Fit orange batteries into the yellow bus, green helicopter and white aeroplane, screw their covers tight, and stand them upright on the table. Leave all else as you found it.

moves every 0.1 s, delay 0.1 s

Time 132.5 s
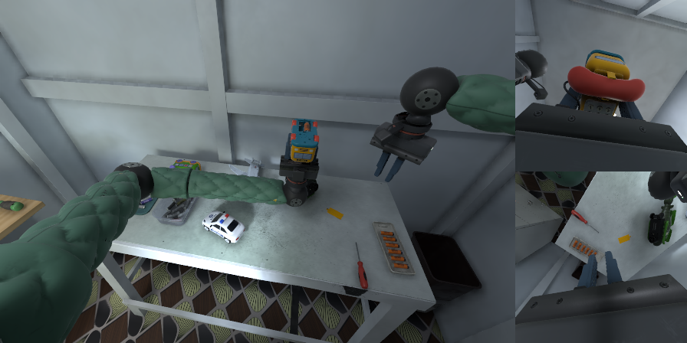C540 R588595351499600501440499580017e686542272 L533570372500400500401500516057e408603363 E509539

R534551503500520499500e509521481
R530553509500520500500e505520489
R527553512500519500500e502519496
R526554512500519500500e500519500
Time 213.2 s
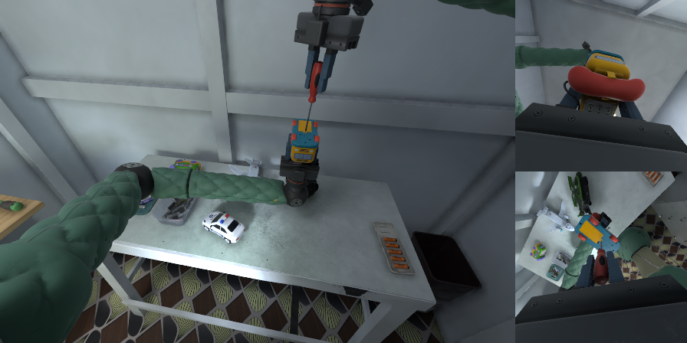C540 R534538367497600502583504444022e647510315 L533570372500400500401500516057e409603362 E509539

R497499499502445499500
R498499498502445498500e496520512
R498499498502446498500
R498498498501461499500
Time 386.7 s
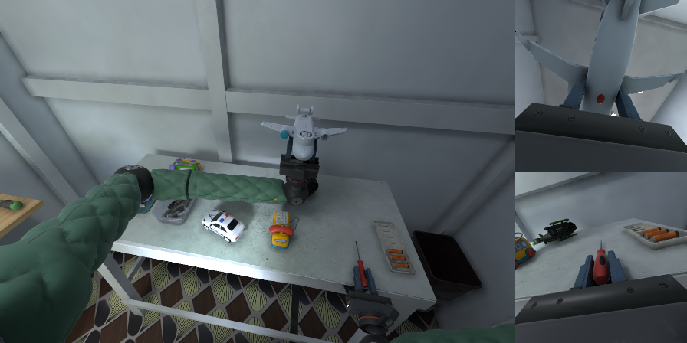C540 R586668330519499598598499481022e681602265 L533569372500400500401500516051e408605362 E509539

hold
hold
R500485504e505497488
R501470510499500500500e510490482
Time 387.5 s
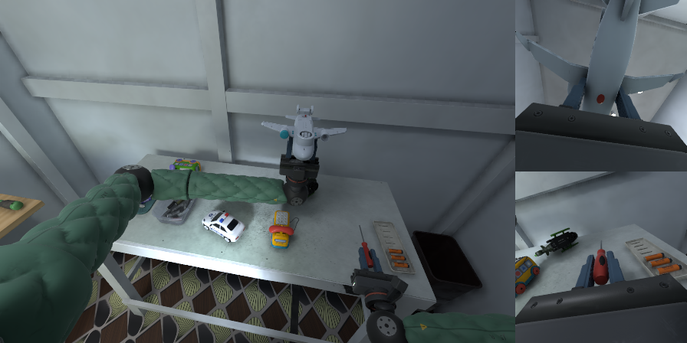C540 R588647340519513597598499481022e687588258 L533569372500400500401500516051e408605362 E509539

R505458530477500505500e511455497
R504463527477500505500e507459501
R503465525478500504500
R502464524478499504500
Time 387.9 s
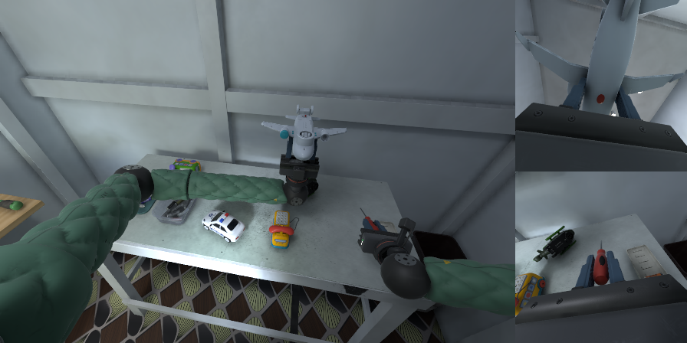C540 R590631353517545588598500481022e691571257 L533569372500400500401500516051e408605362 E509539

R501461524478499504500
R499455525478498503500
R496450526479497502500
R492445524481495501500e491460525
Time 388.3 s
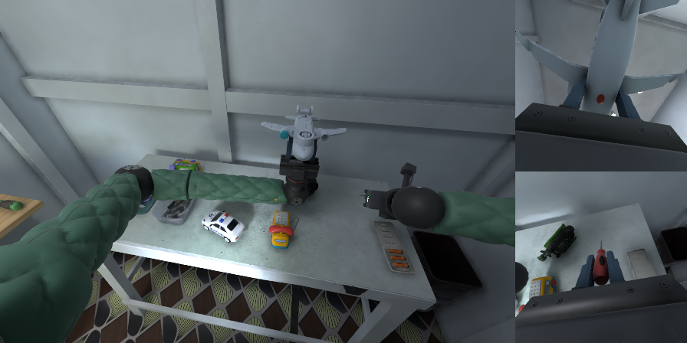C540 R590612364512571570599499485022e690555262 L533569372500400500401500516051e408605362 E509539

R489443522484493500500e490462525
R487440520487492499500e487465526
R486442518489492498500e485468527
R485441518490492498500
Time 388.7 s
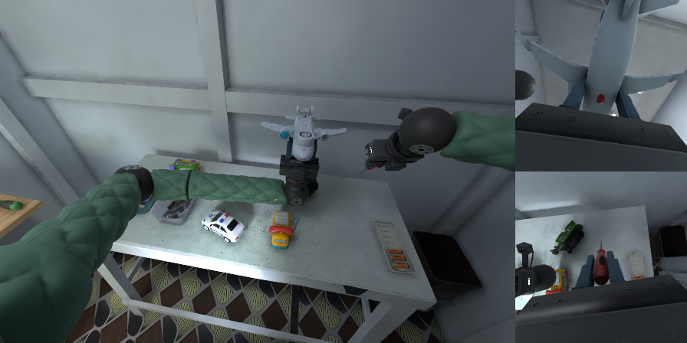C540 R585587374506584555600495497022e685538272 L533569372500400500401500516051e408605362 E509539

R485441519491491498500
R485440519491491498500
R485441518490492498500e479471529
R485439519490491498500e476470530
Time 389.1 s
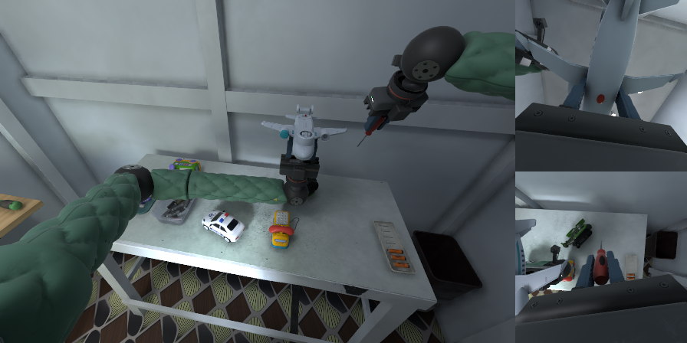C540 R580562382502591542599493511022e678525282 L533569372500400500401500516051e408605362 E509539

R485440518491491498500e474472530
R479442513490491498500e472473531
R471446505490490498500e468473533
R459458492489490498500e467473531
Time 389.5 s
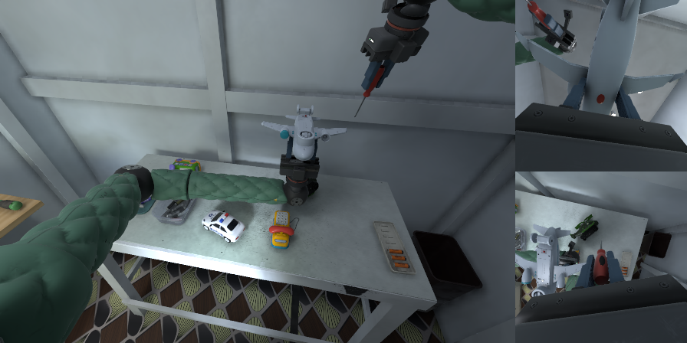C540 R571538388499596528596493526022e667512294 L533569372500400500401500516051e408605361 E509539

R449473477489490498500e467472526
R444484468490491498500e468476524
R442488464491491498500e467482526
R444493465491491498500e467488528
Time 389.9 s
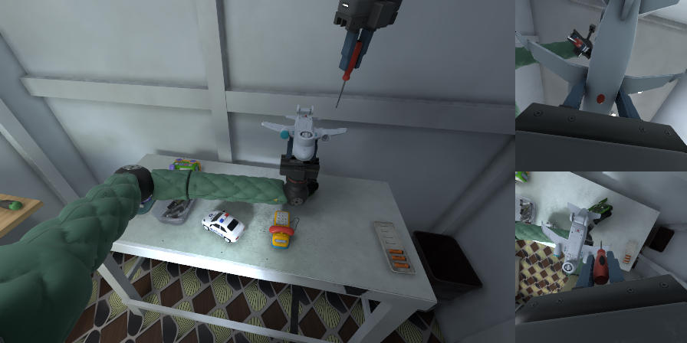C540 R548530376499599513591495540022e653500303 L533569372500400500401500516051e409605361 E509539

R448498468491492498500e467492528
R461508476493494499500e475499523
R480518488496497500500e489509516
R493517495e497512510
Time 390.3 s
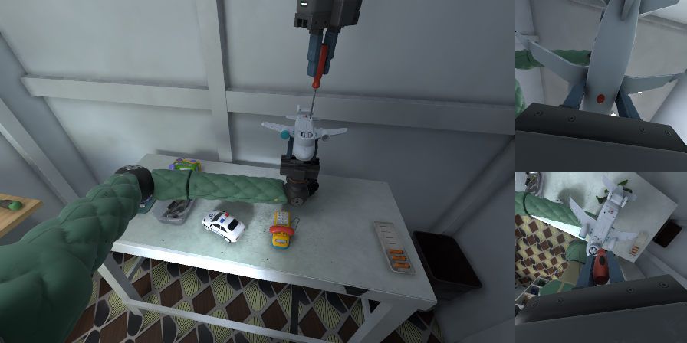C540 R532533366501600503587498549022e645497311 L533569372500400500401500516051e410605361 E509539

hold
hold
hold
hold
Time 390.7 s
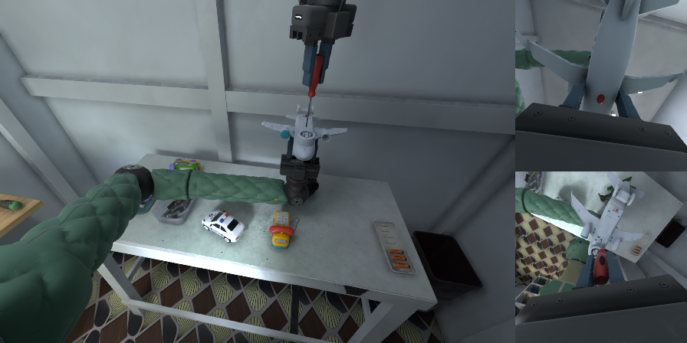C540 R532535366500600503587498549022e644498311 L533569372500400500401500516051e409605361 E509539

R499499499
hold
hold
hold
hold
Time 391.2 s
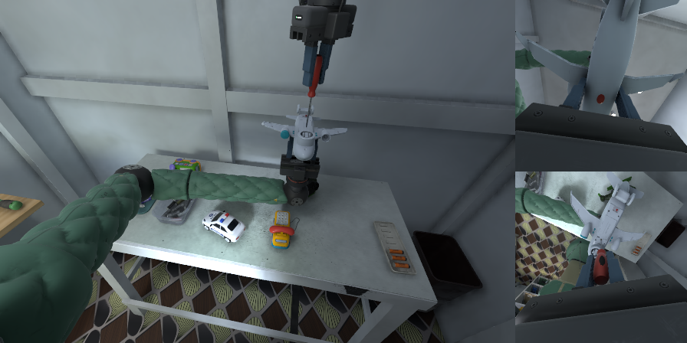C540 R532535366500600503587498549022e644498311 L533569372500400500401500516051e409605361 E509539

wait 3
R499498498
hold
hold
R499502499500499500500
R499505499
hold
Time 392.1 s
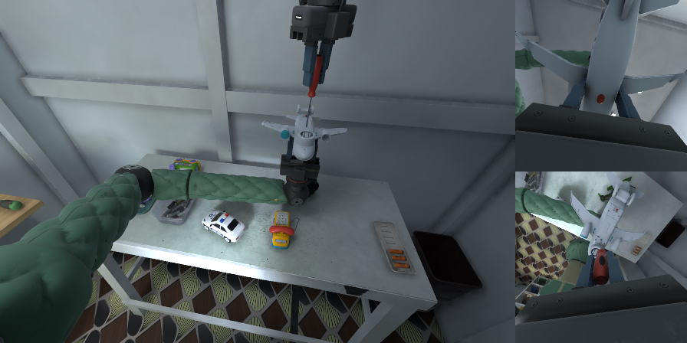C540 R532536366500600503587498549022e645499312 L533569372500400500401500516051e409605361 E509539

R499500499
hold
hold
hold
R499503499499503500500
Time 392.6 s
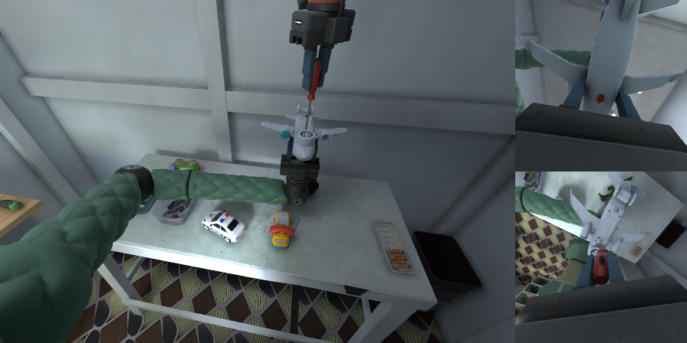C540 R532537366500600503587498550022e645499312 L533569372500400500401500516051e409605361 E509539

R500507500499509501500
R500506500500528501500e499497499
R500502499500547501500e498487494
R500500498500556501500e496483493
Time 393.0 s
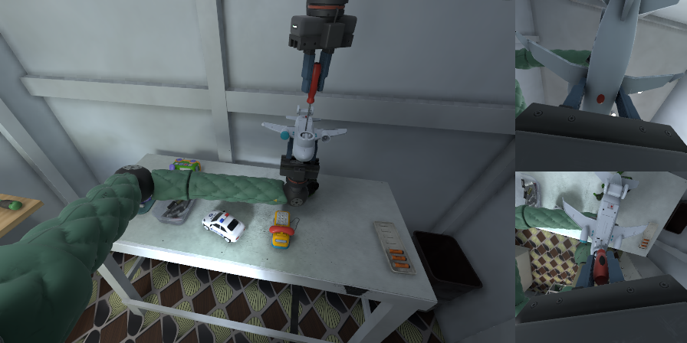C540 R532539366500600502599500512022e644496309 L533570372500400500401500516051e409605361 E509539

R500500498500559501500e496483492
R501501498500559501500e495483492
R501501498500560501500e494481491
R500501498500558501500
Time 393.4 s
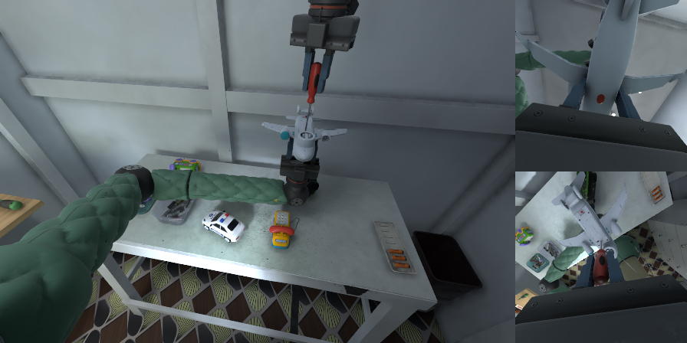C540 R533539366499600502573502431022e644487304 L533569372500400500401500516051e409605361 E509539

R500501497500559500500e491480492
R500501497499559501500e489477490
R499501497499559501500
R499501496499560501500e486477491
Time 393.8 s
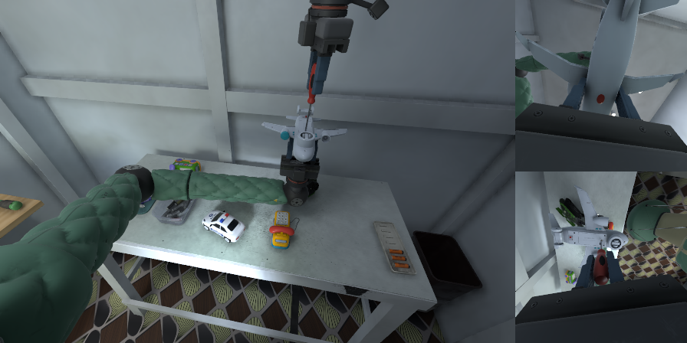C540 R533539366499600502495502400022e640476298 L533569372500400499401500516051e409605361 E509539

R498501496499561501500e483474489
R498501496499559501500e482475490
R498501497499559501500e480476491
R498501497499560501500e477475490
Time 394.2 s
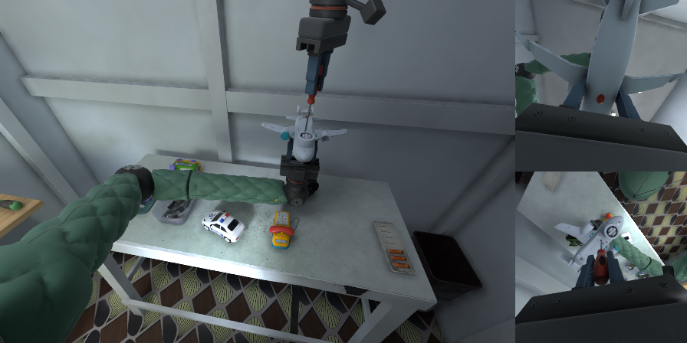C540 R533539365499600503419501441022e634464290 L533570372500400499401500516051e409605361 E509539

R498501498499560501500e474474489
R497501498499559501500
R497501498499560501500e469473489
R498501498499559501500e464472487
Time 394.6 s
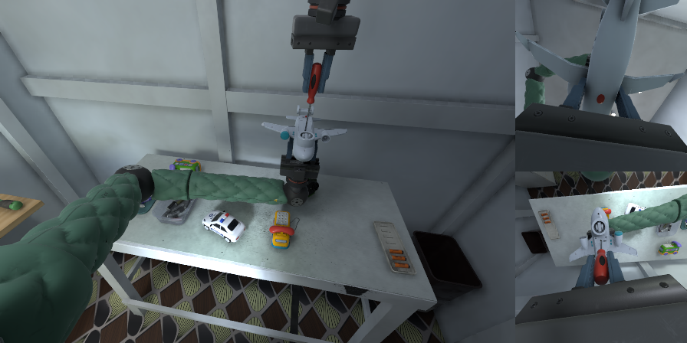C540 R532539365499600502403499525022e623451281 L533570372500400499401500516051e409605361 E509539

R498501498499559501500
R498501498499559501500e459475489
R499501499500556501500
R499501499500535500500
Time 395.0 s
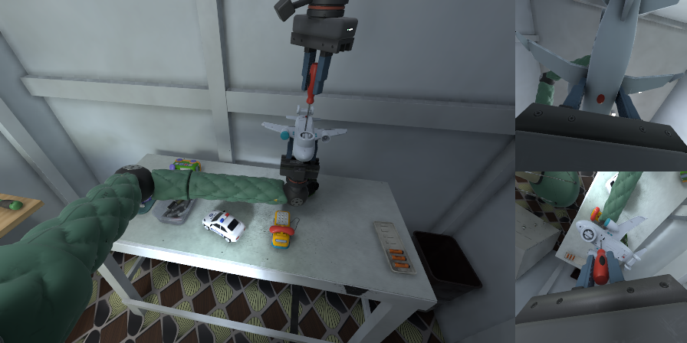C540 R532539366499600503456497590022e608439272 L533569372500400499401500516051e409605362 E509539

hold
hold
hold
R501497497
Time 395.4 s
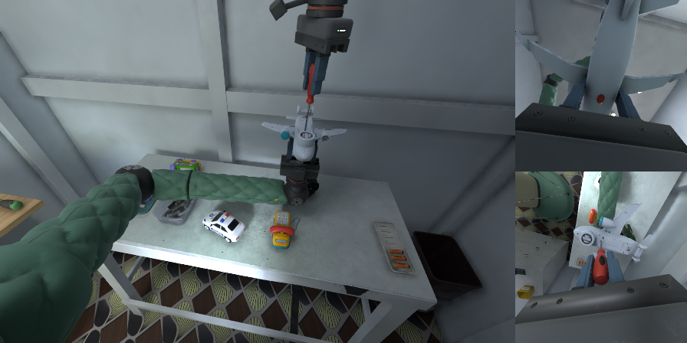C540 R532539366500600503466497594022e606437271 L533570372500400500401500516051e409605361 E509539

R500493497499497500500e511510513
R500493497500481499500e527522523
R501497498500463499500e534529529
R502499498500452499500
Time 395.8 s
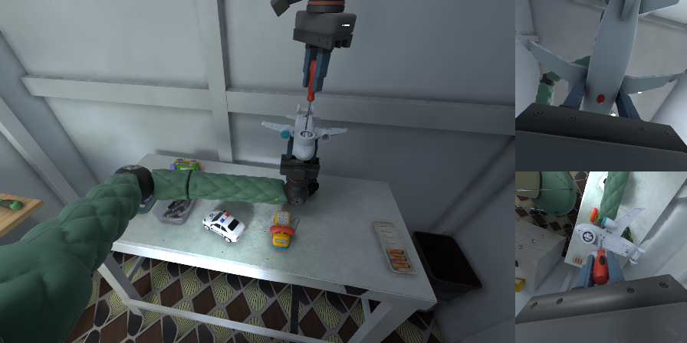C540 R532537366500600502441498581022e615443276 L533569372500400500401500516051e410605362 E509539

R502499498500446499500e532533529
R502498498500444499500e528533528
R500498497500443499500e525533528
R500499497500442499500e522534528
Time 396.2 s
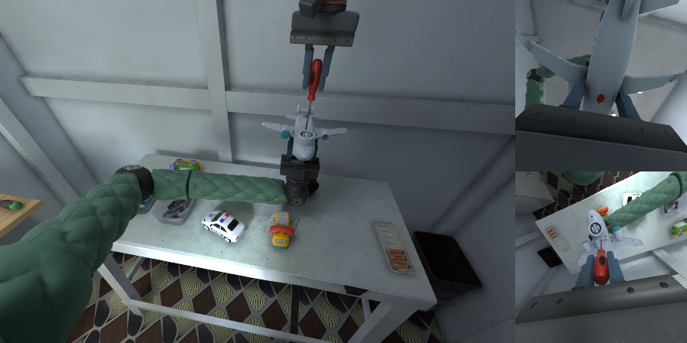C540 R532537365500600502401499511022e628456285 L533569372500400500401500516051e409605361 E509539

R500499499500441499500e520535527
R501499500500442499500e517534526
R501499500500442498500
R500498500501442498500e513531524
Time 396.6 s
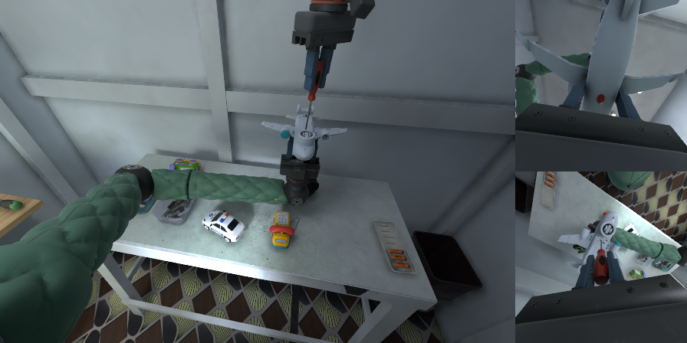C540 R533537365500600502428501431022e637469293 L533569372500400500401500516051e409605361 E509539

R500499500500441499500e510530522
R499498499500441499500
R499499500500442499500e507530522
R499499500500441499500
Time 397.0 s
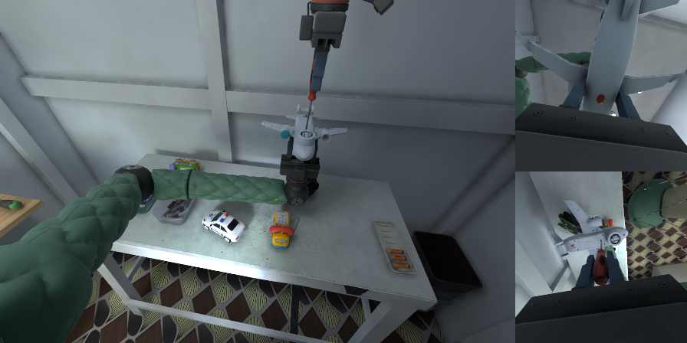C540 R533537366499600502507502400022e642481300 L533569372500400500401500516051e409605361 E509539

R498498500501441499500e504528520
R498499500501445499500e502525518
R498498499500448498500e499516513
R498499499500448498500e499515512
